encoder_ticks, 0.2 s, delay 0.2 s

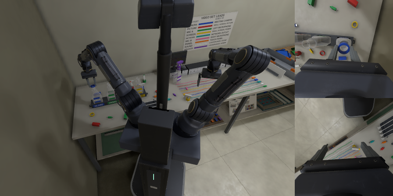R joints -3 -1 1 118 -22 66 13, 332 -251 319, 0 0 -100, 0 100 0, 110. L joints 46 31 -14 72 -10 75 -23, 290 616 216, -21 -13 -97, -51 86 0, 37. Torso joints 578. Base. Camera -536 -69 970, 70 20 -69, 24 -97 -3
2017,2035,2061,3390,1798,2801,2200,110,2570,2397,1888,2862,1933,2896,1787,37,578,0,0,2048

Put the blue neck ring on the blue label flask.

2017,2035,2062,3390,1798,2801,2201,110,2596,2323,1901,2994,1964,2718,1758,28,578,0,0,2048
